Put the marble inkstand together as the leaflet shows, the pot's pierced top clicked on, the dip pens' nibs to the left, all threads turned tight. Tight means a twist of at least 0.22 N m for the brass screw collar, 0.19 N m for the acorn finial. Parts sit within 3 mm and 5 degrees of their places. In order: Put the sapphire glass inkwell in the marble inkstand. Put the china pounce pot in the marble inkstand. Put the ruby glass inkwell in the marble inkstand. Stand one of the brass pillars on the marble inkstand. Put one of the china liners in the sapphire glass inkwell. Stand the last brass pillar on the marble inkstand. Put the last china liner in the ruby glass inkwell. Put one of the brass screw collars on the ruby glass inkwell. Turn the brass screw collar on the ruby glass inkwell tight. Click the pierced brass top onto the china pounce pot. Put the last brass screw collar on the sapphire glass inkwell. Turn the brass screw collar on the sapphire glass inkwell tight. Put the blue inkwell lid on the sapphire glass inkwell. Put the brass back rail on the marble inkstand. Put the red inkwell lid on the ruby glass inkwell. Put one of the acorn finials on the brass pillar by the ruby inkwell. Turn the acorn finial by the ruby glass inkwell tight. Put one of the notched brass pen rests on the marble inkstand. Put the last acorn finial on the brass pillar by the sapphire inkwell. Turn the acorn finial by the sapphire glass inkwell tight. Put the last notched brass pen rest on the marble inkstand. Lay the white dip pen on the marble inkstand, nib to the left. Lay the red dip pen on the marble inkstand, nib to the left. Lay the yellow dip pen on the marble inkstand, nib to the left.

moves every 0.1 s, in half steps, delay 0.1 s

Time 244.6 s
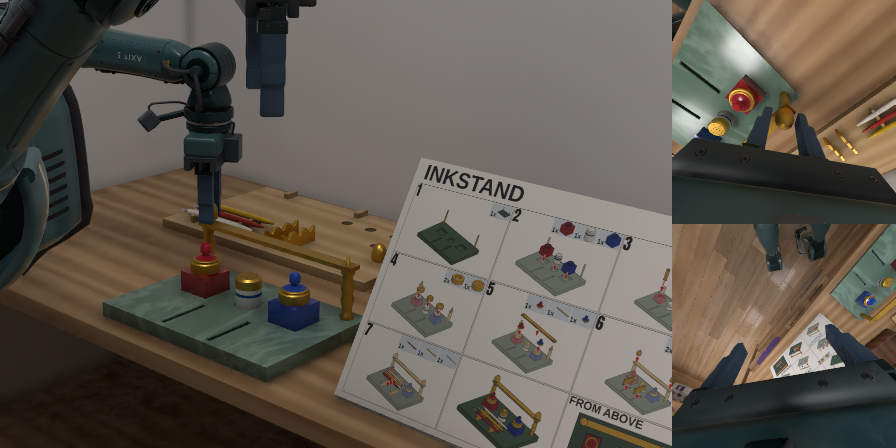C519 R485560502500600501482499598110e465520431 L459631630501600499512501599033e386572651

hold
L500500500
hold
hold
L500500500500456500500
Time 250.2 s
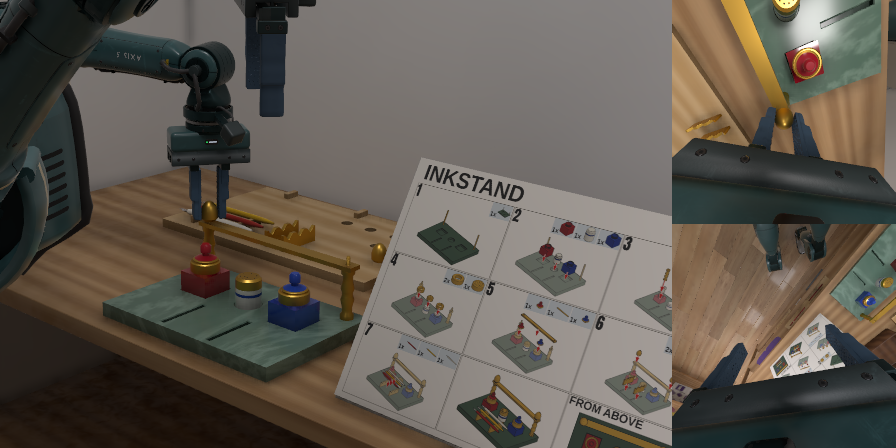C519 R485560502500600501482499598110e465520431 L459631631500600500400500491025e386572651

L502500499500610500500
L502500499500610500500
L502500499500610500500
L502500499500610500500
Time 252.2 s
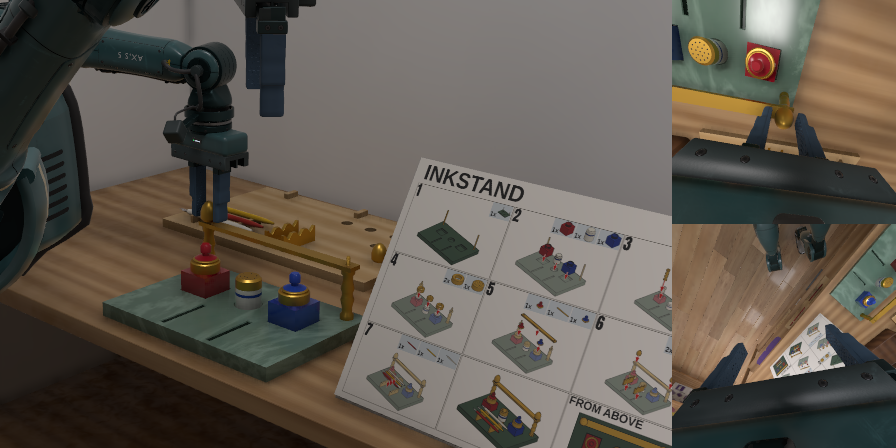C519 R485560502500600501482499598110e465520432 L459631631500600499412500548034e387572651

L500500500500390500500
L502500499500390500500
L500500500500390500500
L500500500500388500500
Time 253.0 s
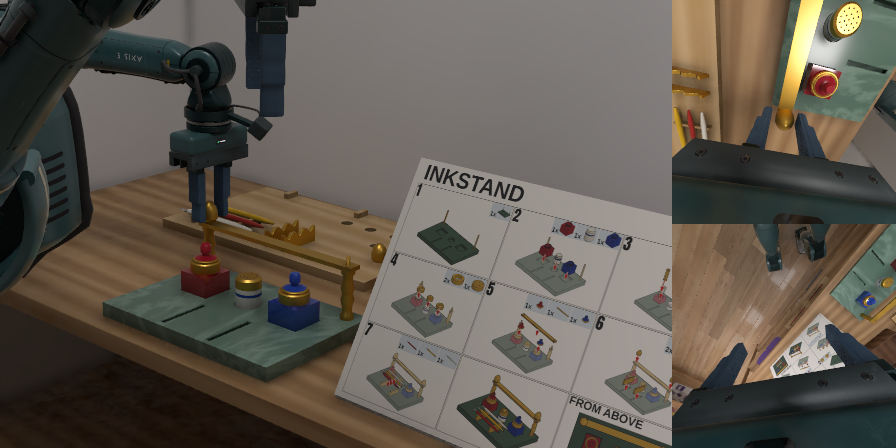C519 R485560502500600501482499598110e465520432 L459631631501600499453500412034e386572651

L500502500500390500500
L500502500501388502500
L500500500501390502500
L501500502500388500500
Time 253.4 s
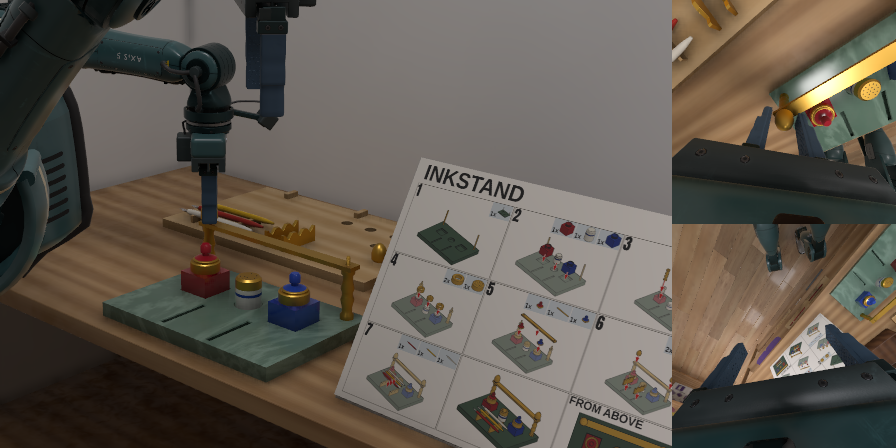C519 R485560502500600501482499598110e465520432 L459632631500600500530500405034e387572651

L499500503500390500500
L500500500500390500500
L500500500500390500500
L500500500500390500500
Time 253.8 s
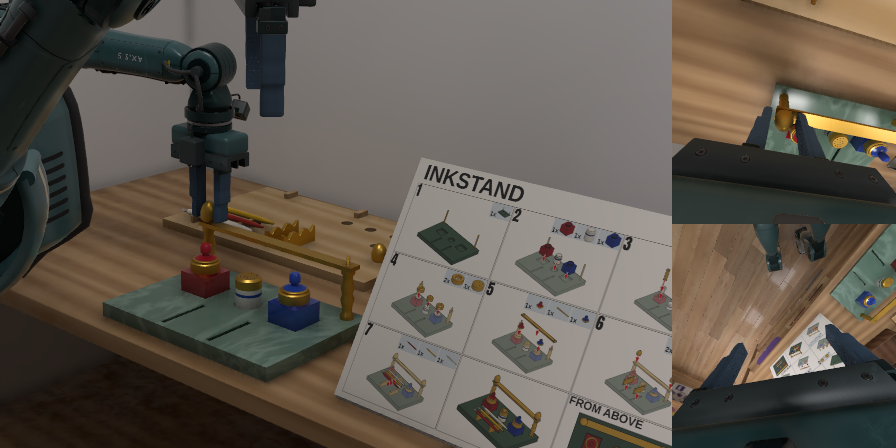C519 R485560502500600501482499598110e465520432 L459632631500600500589500454034e387572651

L500500500500390500500
L500500500500396500488
L500500500500432500500
hold
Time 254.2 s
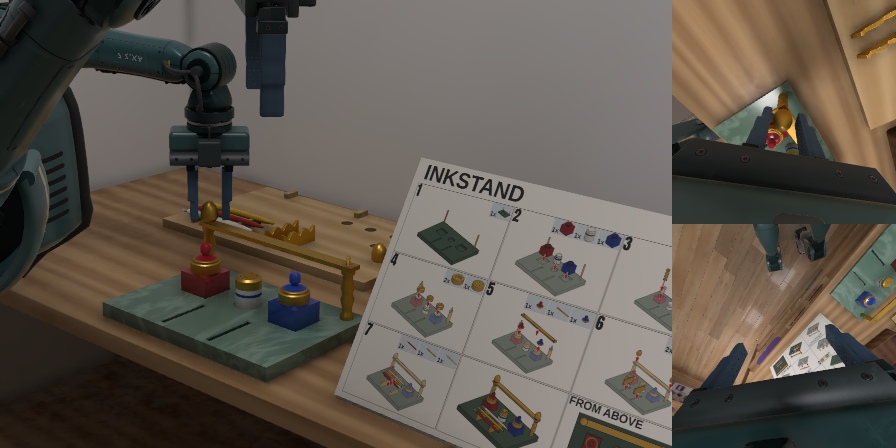C519 R485560502500600501482499598110e465520432 L459632631500600499596500526026e386572651

hold
hold
L503500501500500500496
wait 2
L503500501500546500500
L503500501500590500500
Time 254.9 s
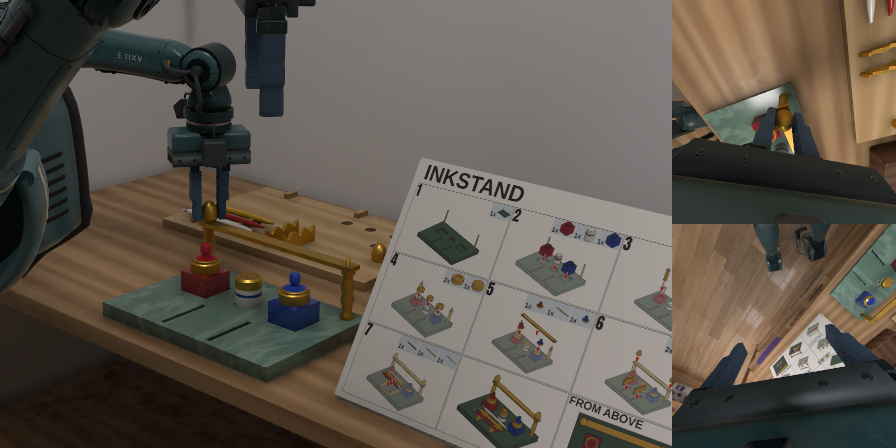C519 R485560502500600501482499598110e465520432 L459632631500600499596500529024e387572651

L503500501500610500500
L502500499500612500500
L502500499500612500500
L502500499500614500500
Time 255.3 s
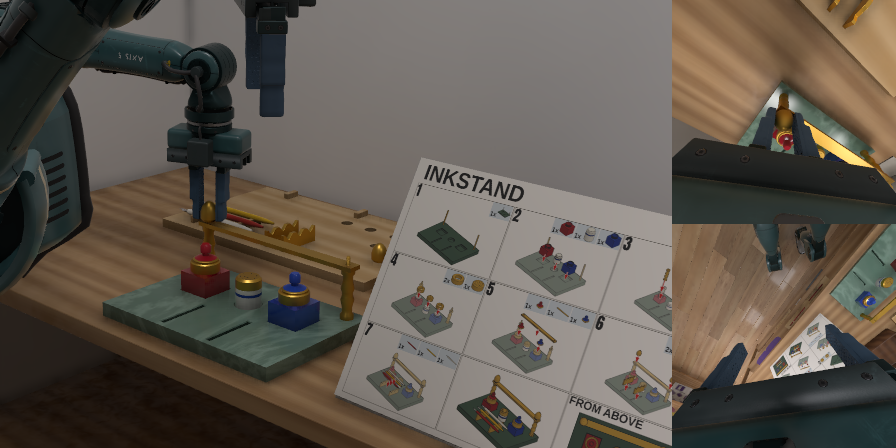C519 R485560502500600501482499598110e465520432 L459632631500600500589500455024e387572651

L500500500500612500500
L500500500498608501500
L500500500498610501500
L498500501500610500500
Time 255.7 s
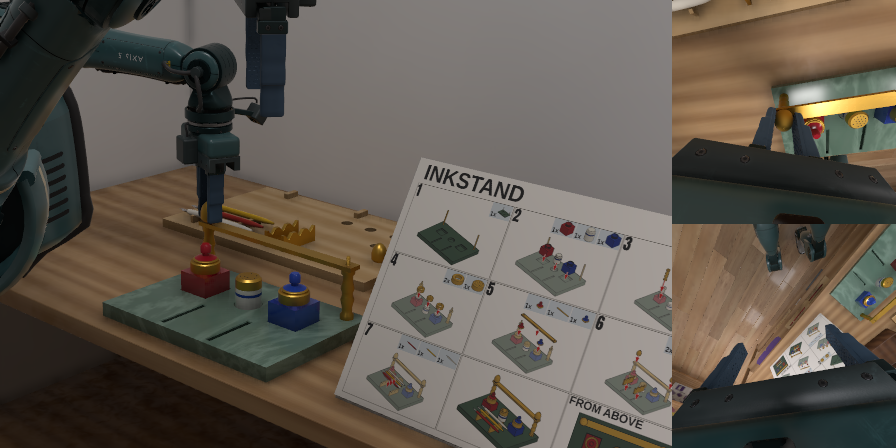C519 R485560502500600501482499598110e465520432 L459632631499600500530500405024e387572652

L499500503500612500500
L499500503500610500500
L499500503500610500500
L499500503500610500500
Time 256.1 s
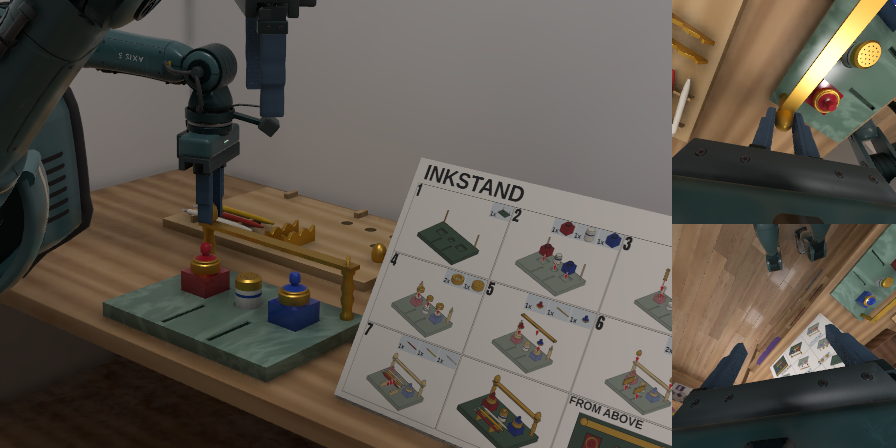C519 R485560502500600501482499598110e465520432 L459632630500600500453500412024e387571651

L501500504500612500500
L501500504500610500500
L501500504500608500500
L501500504500608500500
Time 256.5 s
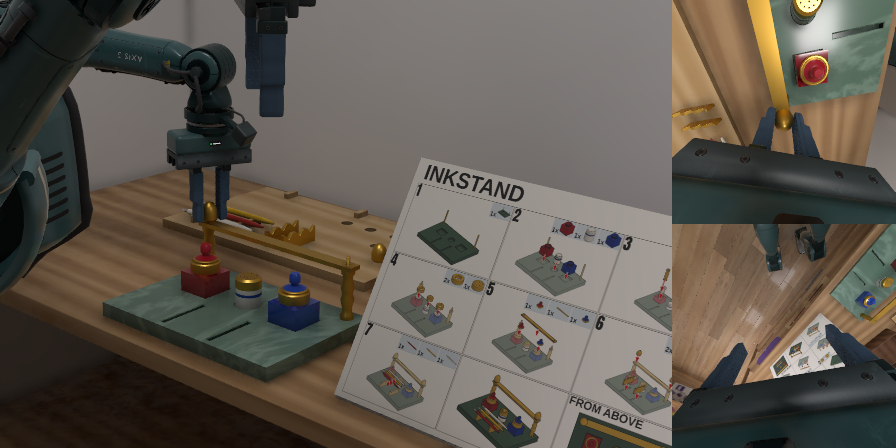C519 R485560502500600501482499598110e465520432 L459632630500600499404500472024e387571651

L502500506500608500500
L502502506500612500500
L503502505502610499500
L503502505502610499500e501506502
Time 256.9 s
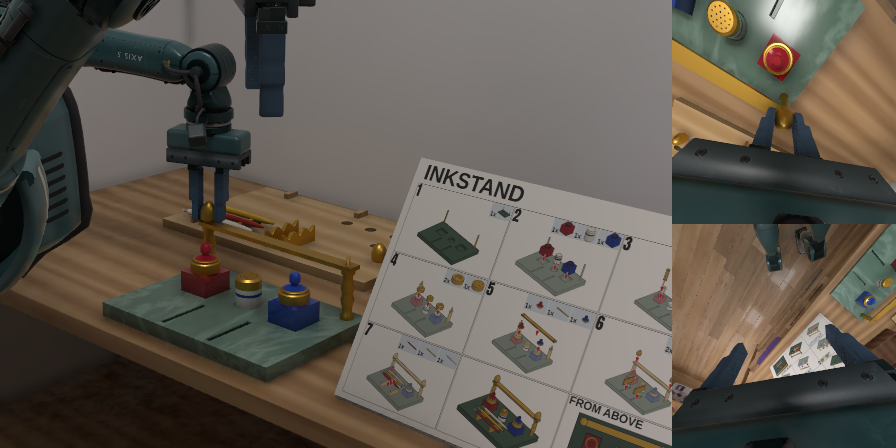C519 R485560502500600501482499598110e465520432 L459632630500600499413500549024e387571651

L503502505500608500500
L503502505500610500500
L505502504501610497500
L505502504501604497510
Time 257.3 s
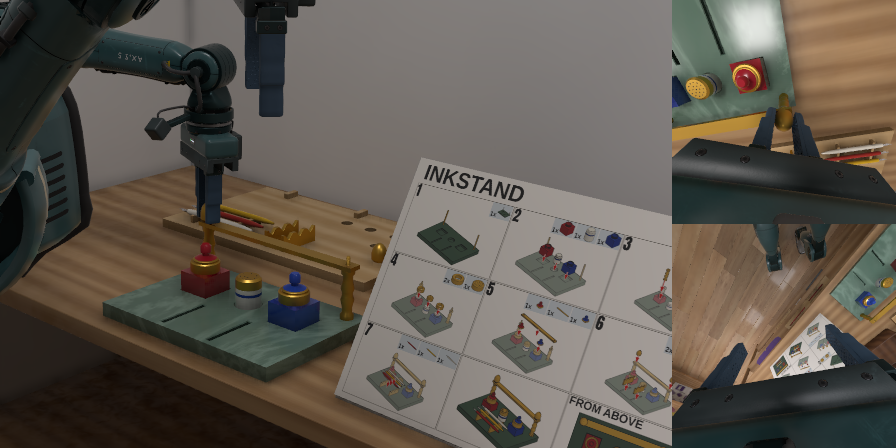C519 R485560502500600501482499598110e465520432 L458632630499600499472500596024e387571651

L505502504500566500509
L504502502500526500500
hold
hold
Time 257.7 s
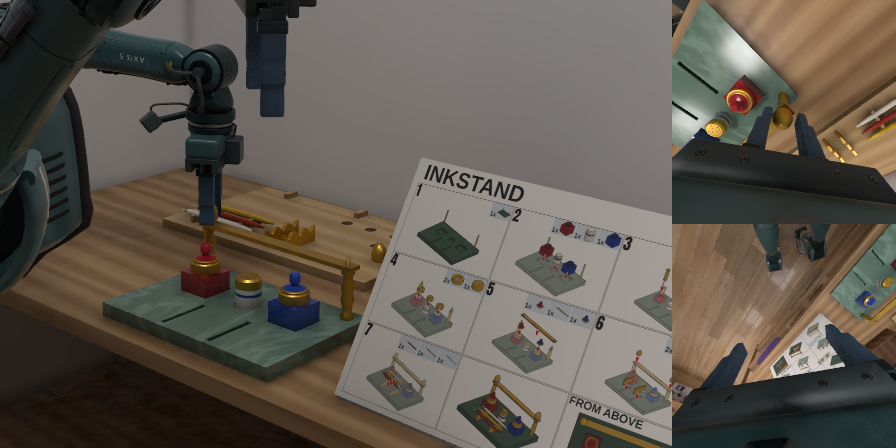C519 R485560502500600501482499598110e465520432 L459632631499600499512501599033e387572652

hold
hold
L500498500500456500500
L500498500501412497500
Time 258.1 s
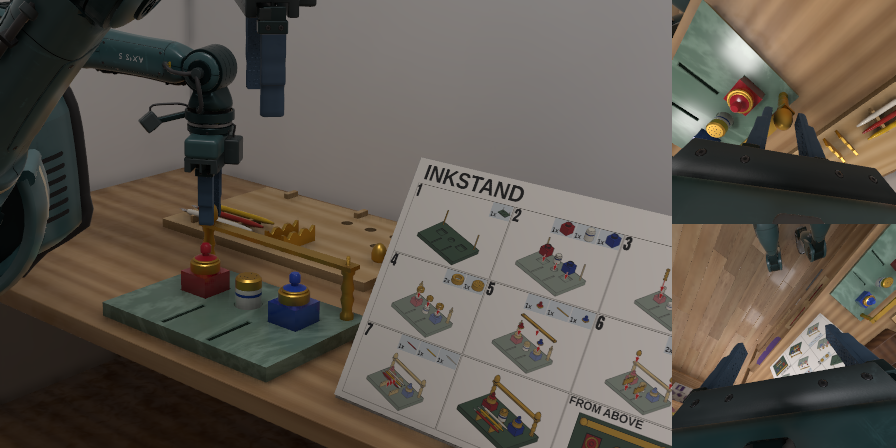C519 R485560502500600501482499598110e465520432 L459632631500600499501501600033e387572651

L500500500502390499500
L500500500500392500500
L500500500500390500500
L500500500500388500500
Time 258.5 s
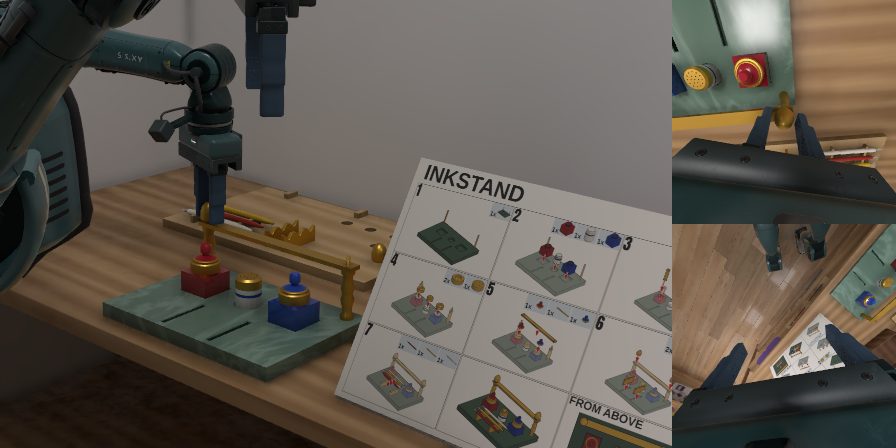C519 R485560502500600501482499598110e465520432 L459632631500600500430500571033e387571651

L500500500500390500500
L500500500500388500500
L500500500500390500500
L500500500500390500500
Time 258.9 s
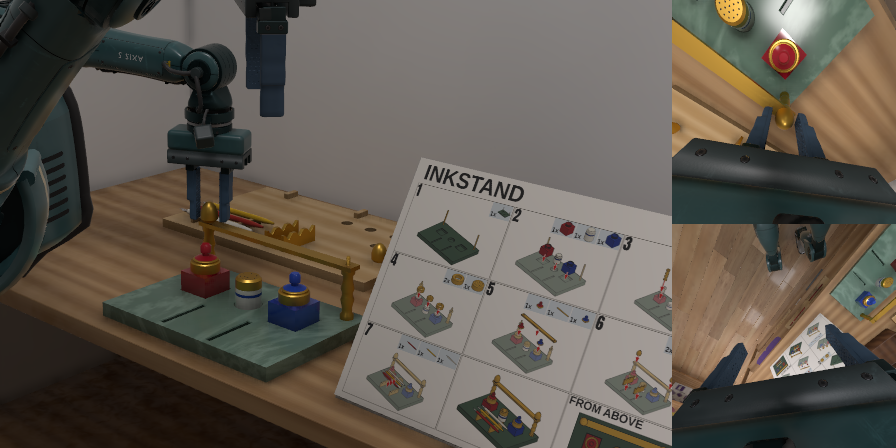C519 R485560502500600501482499598110e465520432 L459632631500600500400500501033e387571651

L500500500500390500500
L500500500500390500500e497506502
L500500500500390500500
L502500499502390499500
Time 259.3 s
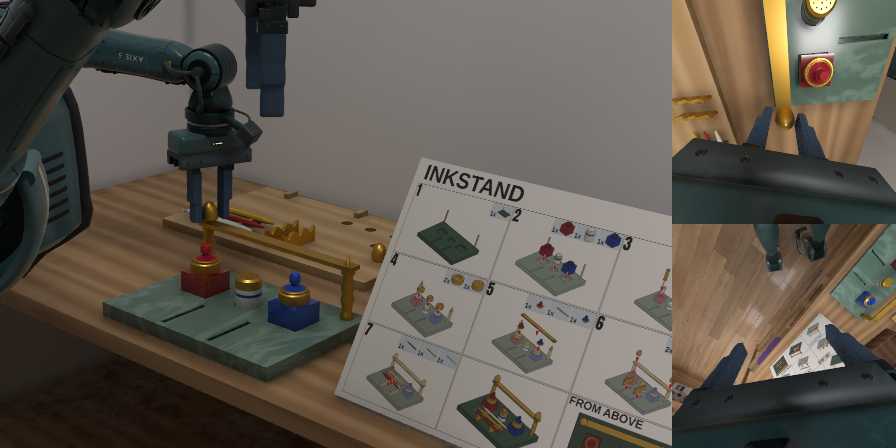C519 R485560502500600501482499598110e465520432 L459632631500600499429499429033e387572651

L500500500500390500500
L500500500500390500500
L500500500500392500500
L500500500500390500500
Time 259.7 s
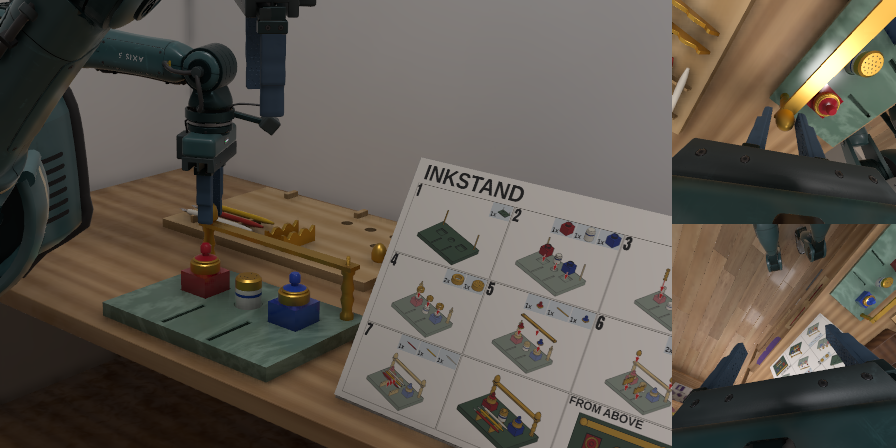C519 R485560502500600501482499598110e465520432 L459632631500600499500499400033e387572651

L500498500500390500500
L500498500500388500500
L500500500500390500500
L500500500500392500500
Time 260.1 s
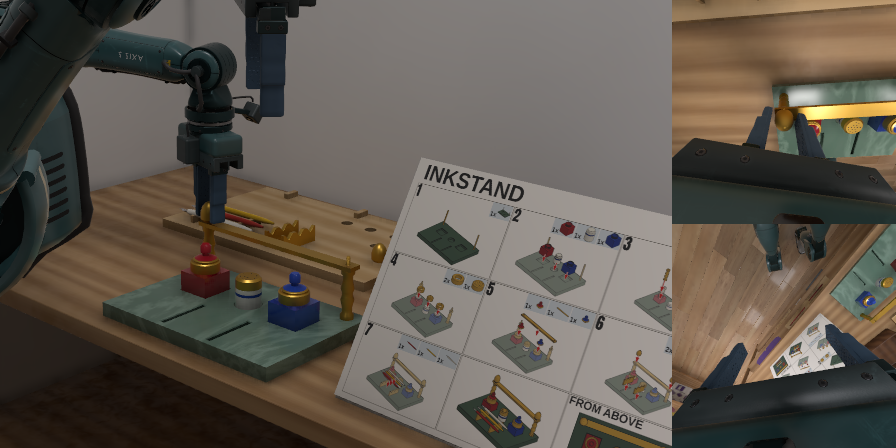C519 R485560502500600501482499598110e465520432 L459632631500600499571499430033e387571651

L500500500501390502500
L500500500501388502500
L500500500500390500500
L500500500500396500488
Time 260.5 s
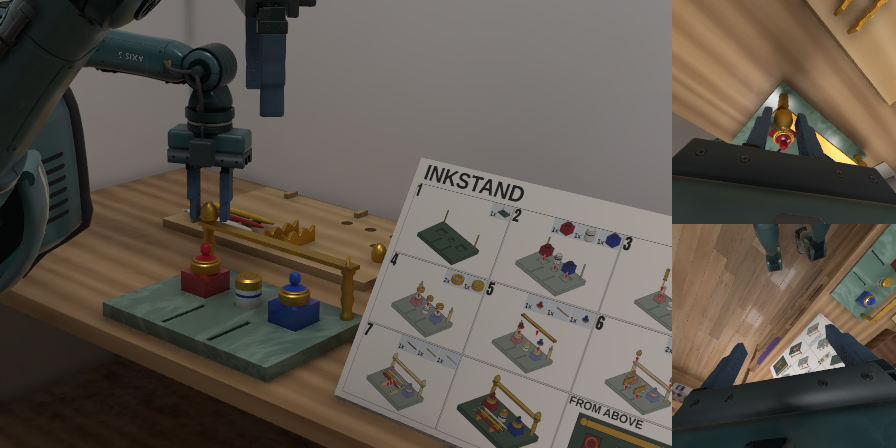C519 R485560502500600501482499598110e465520432 L459632631500600499600500501033e387571651

L500500500500434500500
L500500500500474500500
hold
hold
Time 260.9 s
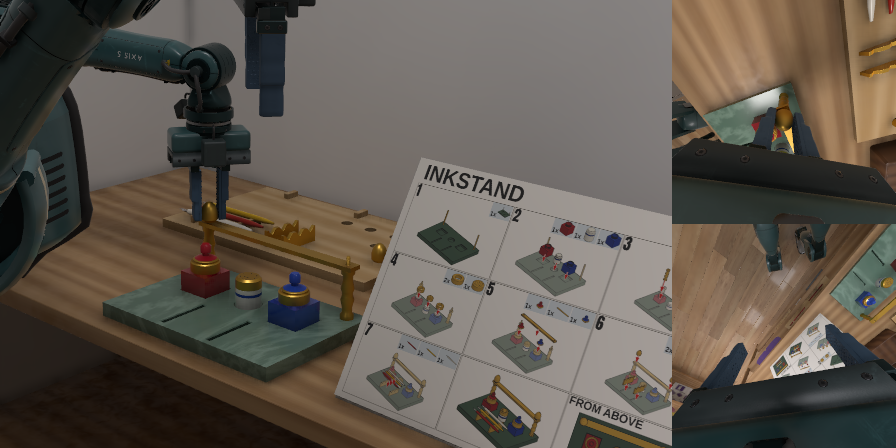C519 R485560502500600501482499598110e465520432 L459632631500600499595501531024e386571651

L503500501500500500497
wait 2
L503500501499546498500
L503500501499590498500
L503500501499610498500
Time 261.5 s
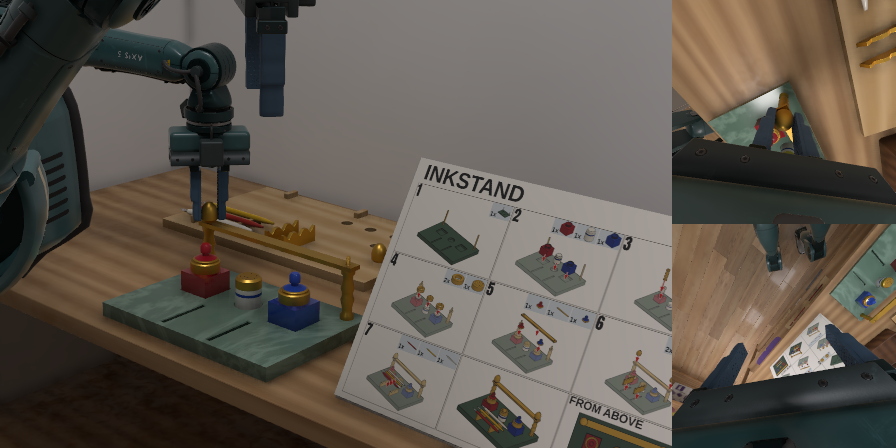C519 R485560502500600501482499598110e465520432 L459632631500600499600500502024e386571651

L503500501499612498500
L502500499499612498500
L502500499501612497500e498504501
L500500500501612497500
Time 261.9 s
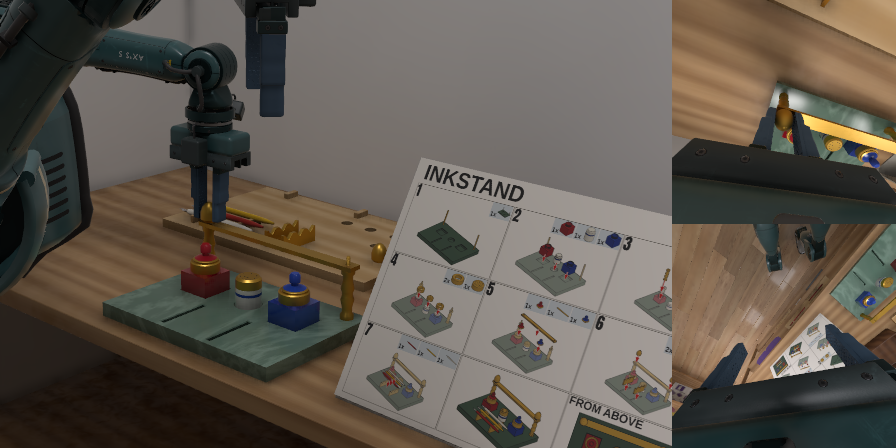C519 R485560502500600501482499598110e465520432 L459632631500600499571499430024e387571651

L500500500499610498500
L500500500500610500500
L500500500500610500500
L501500502499610498500
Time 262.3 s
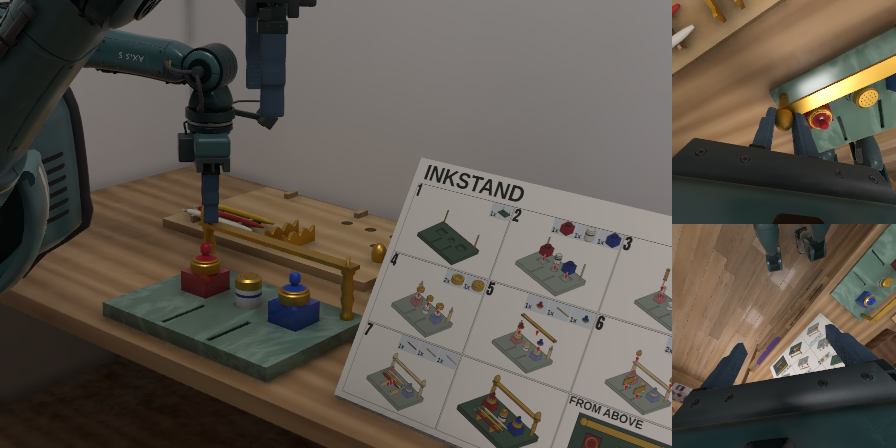C519 R485560502500600501482499598110e465520432 L459632631499600499500499400024e387572651

L499500503497608499500
L499500503498608501500
L499500503500610500500
L499500503499612498500
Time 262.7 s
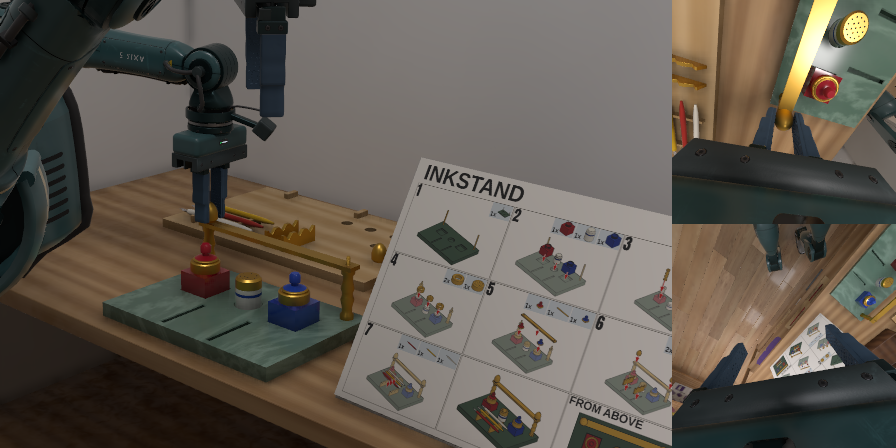C519 R485560502500600501482499598110e465520432 L459632630499600499429498430024e387572652

L501500504499608498500
L501500504500610500500
L501500504500610500500
L501500504500610500500
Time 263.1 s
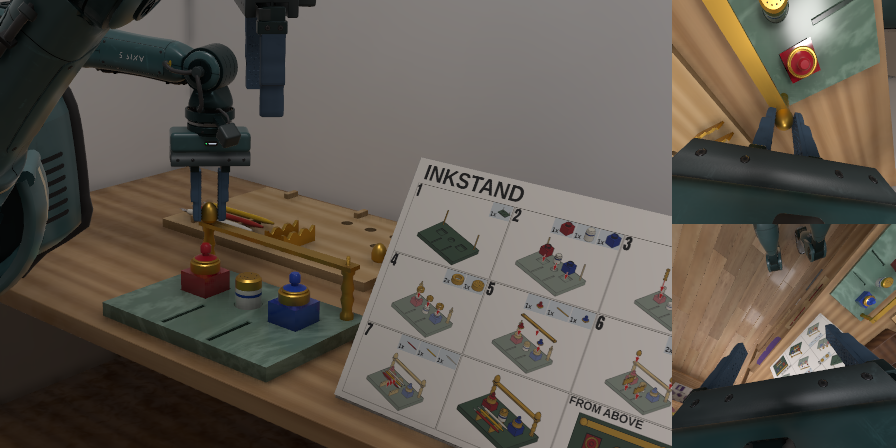C519 R485560502500600501482499598110e465520432 L459632630499600499400499501024e387572652

L501500504499610498500
L503502505501612497500
L503502505502610499500
L503500505502612499500
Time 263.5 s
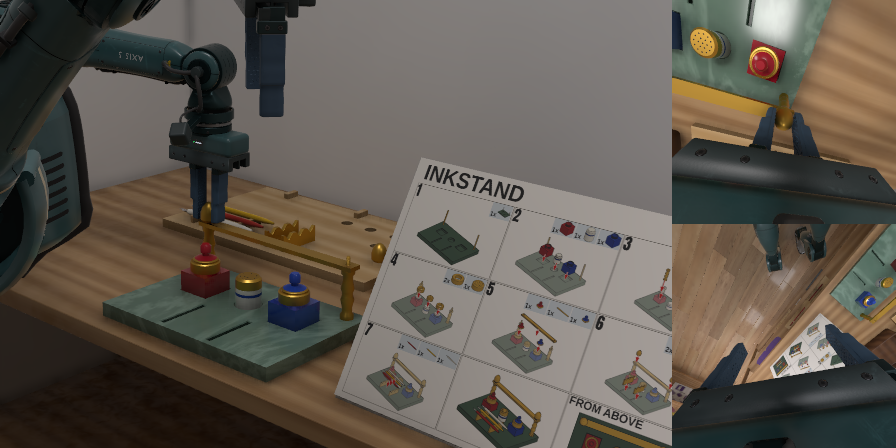C519 R485560502500600501482499598110e465520432 L459632630499600499430500572024e387571651

L502500503500610500500e501506502
L502502503499610498500
L504500502499604498509
L504500502500566500500
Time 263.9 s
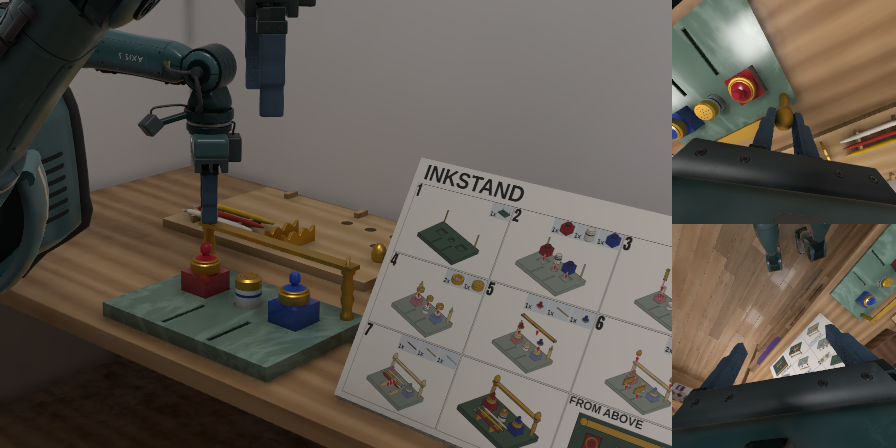C519 R485560502500600501482499598110e465520432 L459632631499600499500501600024e387572651

L504500502500526500500
hold
L498500501
hold
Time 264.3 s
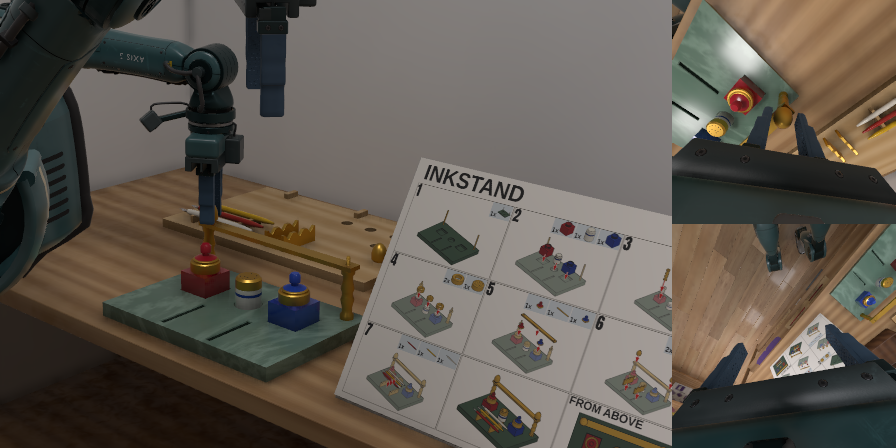C519 R485560502500600501482499598110e465520432 L459632631499600499512501599033e387572652

hold
hold
L500500500502456499500
L500500500502412499500
L500500500502392499500
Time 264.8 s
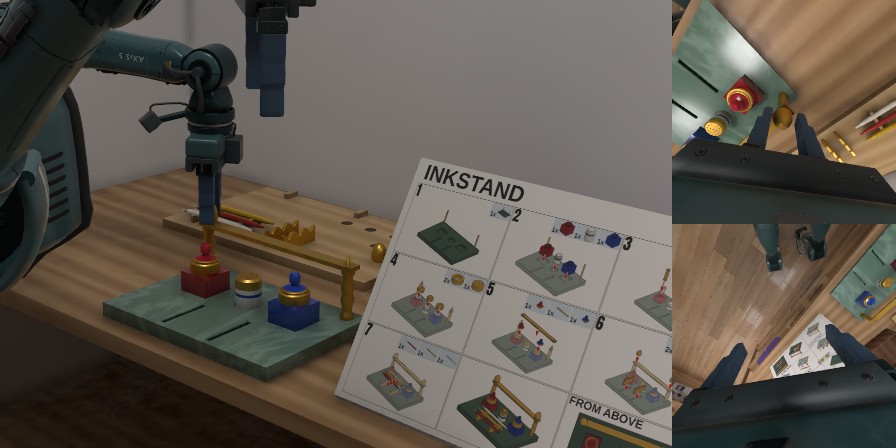C519 R485560502500600501482499598110e465520432 L459632631500600500491500600033e387572651

L500500500500392500500
L500500500500390500500
L499500498500390500500
L499500498500390500500
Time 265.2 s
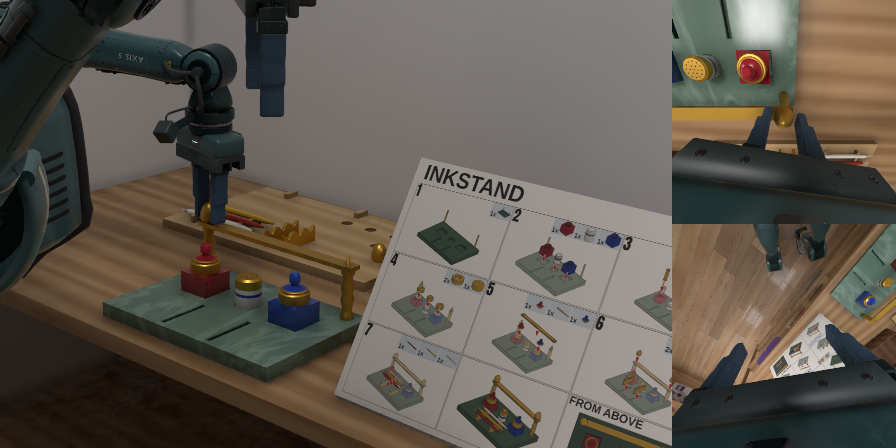C519 R485560502500600501482499598110e465520432 L459632631500600500424500565033e387571651

L500500500500390500500
L500500500500388500500
L502500499500390500500
L502500499500388500500
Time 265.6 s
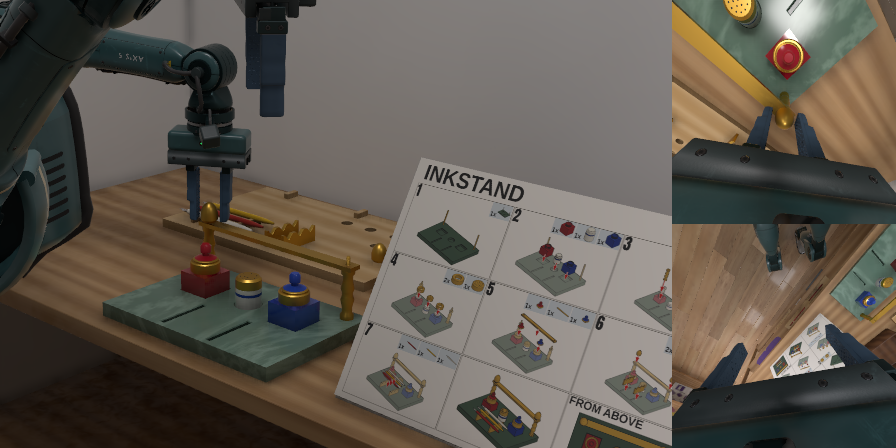C519 R485560502500600501482499598110e465520432 L459632631499600499400499491033e387571651

L500500500500390500500
L500500500500390500500
L499500498500390500500e497506502
L499500498500390500500
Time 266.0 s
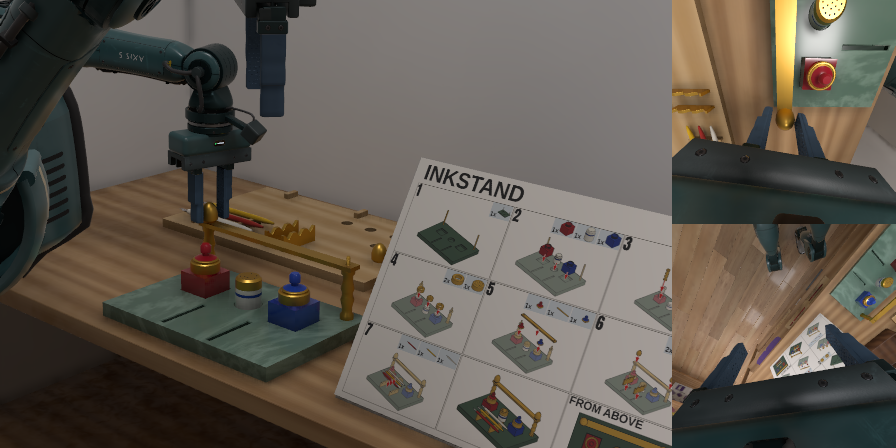C519 R485560502500600501482499598110e465520432 L459632631499600499436499423033e387572651

L500500500500390500500
L500502500501388502500
L500500500501388502500
L500500500500388500500
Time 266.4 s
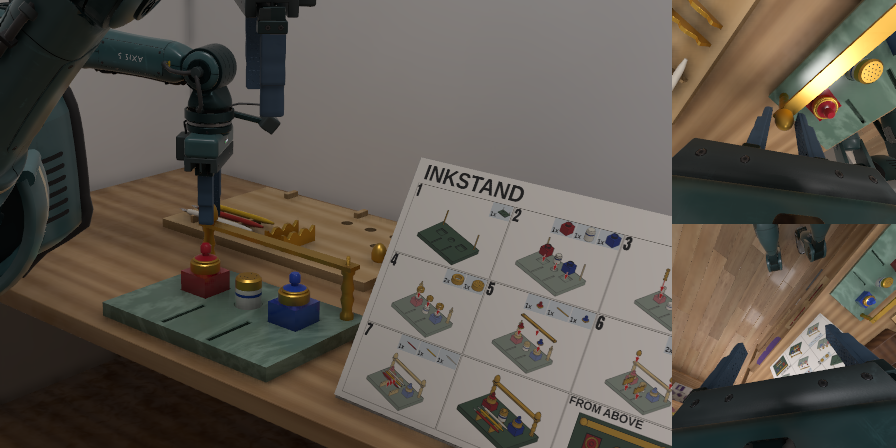C519 R485560502500600501482499598110e465520432 L459632631500600499510499400033e387572651

L500500500500390500500
L500500500500390500500
L500500500500390500500
L500500500500390500500
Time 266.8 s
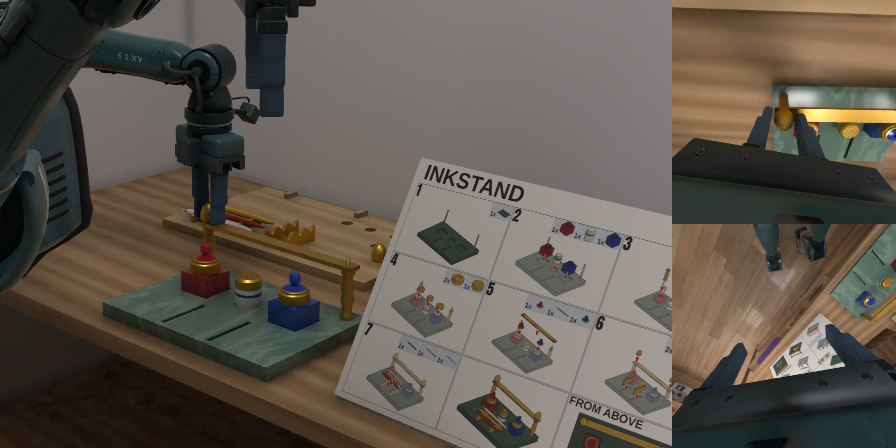C519 R485560502500600501482499598110e465520432 L459632631500600498578499437033e386571651

L500500500501390502500
L500500500501392502500
L500500500500398500484
L500500500500434500500
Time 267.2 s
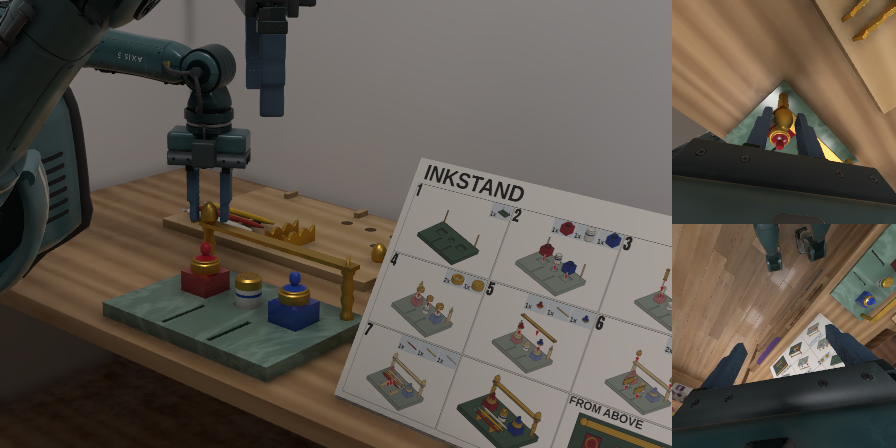C519 R485560502500600501482499598110e465520432 L459632631500600499600500510032e386571651

L500500500500472500500
hold
hold
hold
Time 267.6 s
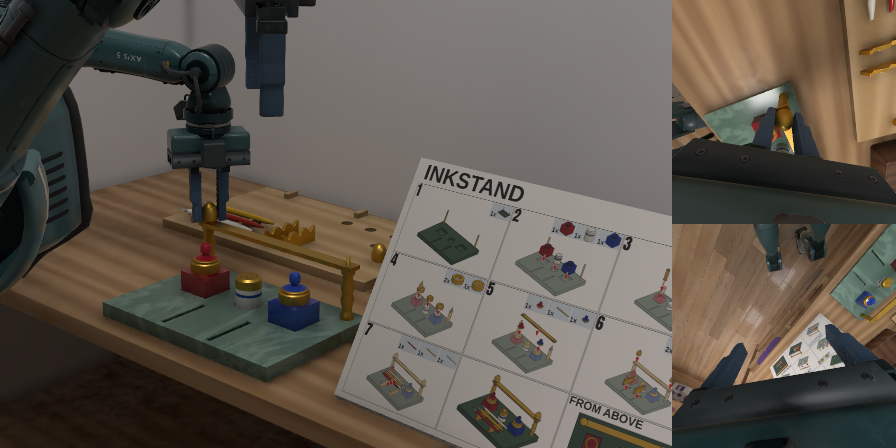C519 R485560502500600501482499598110e465520432 L459632631500600499595500530024e386571651

L502500499500544500490
L502500499500588500500
L502500499500608500500
L502500499499610498500
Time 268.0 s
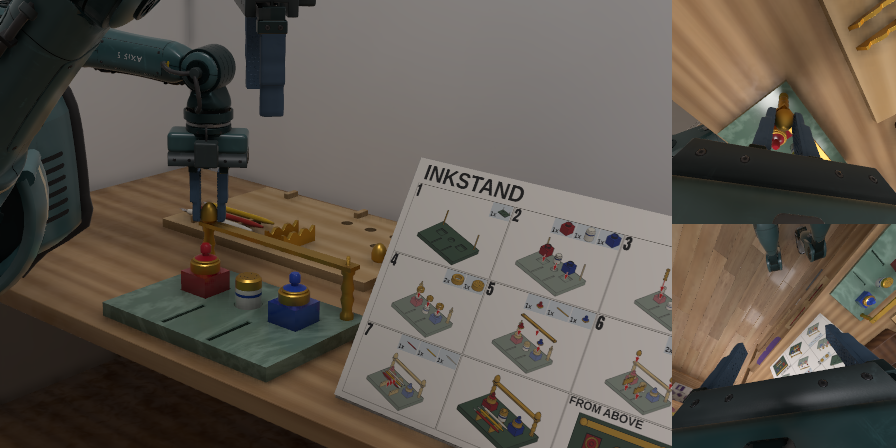C519 R485560502500600501482499598110e465520432 L459632631500600499598500482024e386571651

L502500499499610498500
L502500499501610497500
L502500499501610497500
L502500499499608498500
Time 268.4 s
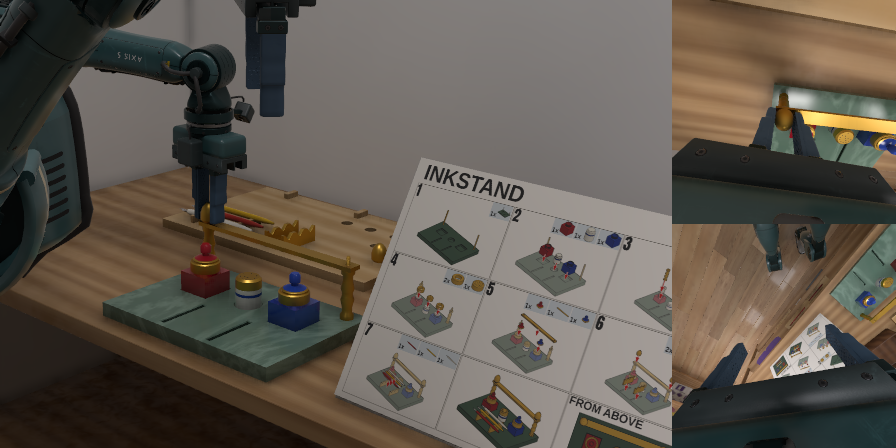C519 R485560502500600501482499598110e465520432 L459632631500600499558499418024e386571651

L502500499499610498500
L502500499499608498500
L500500500499608498500e498506501
L500500500499608498500
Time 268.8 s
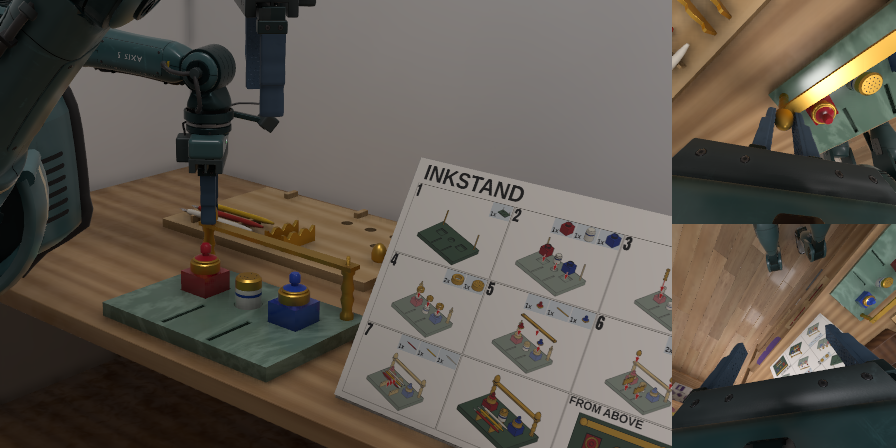C519 R485560502500600501482499598110e465520432 L459632631500600499483499401024e386571651

L500500500499608498500
L500500500500610500500
L500500500500610500500
L500500500500606500500
